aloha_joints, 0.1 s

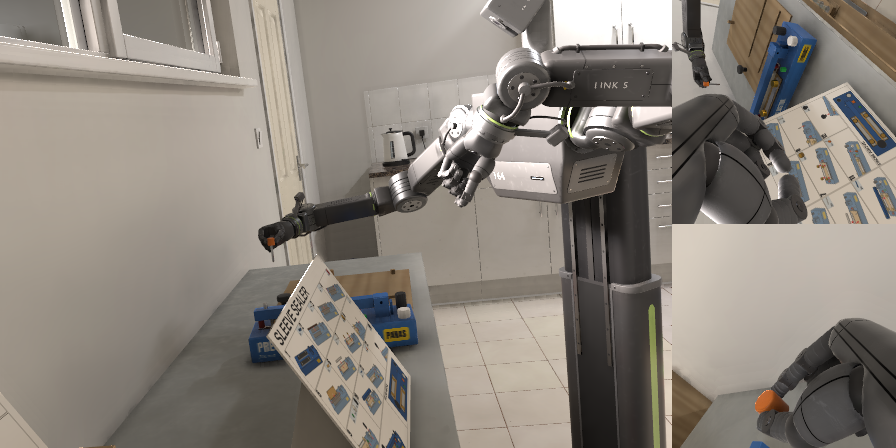R joints 6 55 5 66 137 -55 -4, 530 -467 225, 35 93 -15, 93 -36 -3, 5, tips 13 27 105, 14 50 105, 5 38 52, -9 36 47, -18 35 43. L joints 125 76 -113 112 122 -64 -92, 471 268 368, 57 -2 -82, 34 92 21, 0, tips 15 -31 91, 16 -48 92, 6 -37 62, -8 -34 56, -18 -33 50. Torso joints 790. Base. Camera 1009 1031 535, -40 -90 -18, -90 42 -13
[2.181, 1.323, -1.972, 1.961, 2.135, -1.117, -1.614, 0.00, 0.015, -0.031, 0.091, 0.016, -0.048, 0.092, 0.006, -0.037, 0.062, -0.008, -0.034, 0.056, -0.018, -0.033, 0.050, 0.105, 0.962, 0.090, 1.146, 2.396, -0.951, -0.062, 0.06, 0.013, 0.027, 0.105, 0.014, 0.050, 0.105, 0.005, 0.038, 0.052, -0.009, 0.036, 0.047, -0.018, 0.035, 0.043, 0.790, 0.000, 0.000, 0.000]

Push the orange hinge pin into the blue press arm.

[2.183, 1.325, -1.971, 1.963, 2.136, -1.119, -1.614, 0.00, 0.015, -0.031, 0.091, 0.016, -0.048, 0.092, 0.006, -0.037, 0.063, -0.009, -0.034, 0.056, -0.018, -0.033, 0.050, 0.294, 1.007, -0.146, 1.204, 2.272, -0.957, 0.095, 0.00, 0.017, 0.052, 0.094, 0.017, 0.028, 0.095, 0.005, 0.037, 0.053, -0.009, 0.036, 0.047, -0.018, 0.035, 0.043, 0.789, 0.000, 0.000, 0.000]
